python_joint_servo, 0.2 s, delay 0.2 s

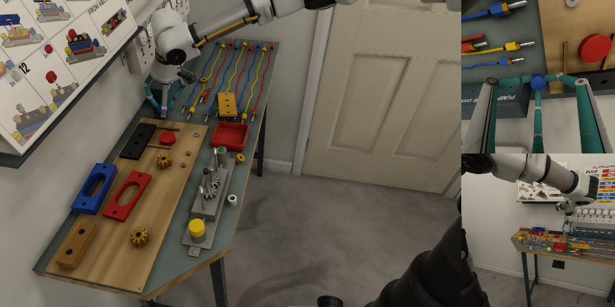R joints 66 47 -87 69 66 -60 -20, 712 -447 28, 26 -11 -96, 64 77 9, 30, tips 0 -21 199, 18 11 199, -20 11 199. Torso joints 502. Base. Camera 314 303 663, 17 -67 -72, -98 -21 -3
arm.servo_j([1.157, 0.817, -1.526, 1.209, 1.145, -1.039, -0.346])
arm.gripper.move(0.030)
arm.move_thumb(0.000, -0.021, 0.199)
arm.move_index(0.018, 0.011, 0.199)
arm.move_middle(-0.020, 0.011, 0.199)
torso.move(0.502)
base.move(0.000, 0.000, 0.000)

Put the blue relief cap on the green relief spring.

arm.servo_j([1.228, 0.984, -1.568, 1.585, 1.210, -1.179, -0.554])
arm.gripper.move(0.015)
arm.move_thumb(0.000, -0.011, 0.196)
arm.move_index(0.006, 0.004, 0.194)
arm.move_middle(-0.006, 0.004, 0.195)
torso.move(0.503)
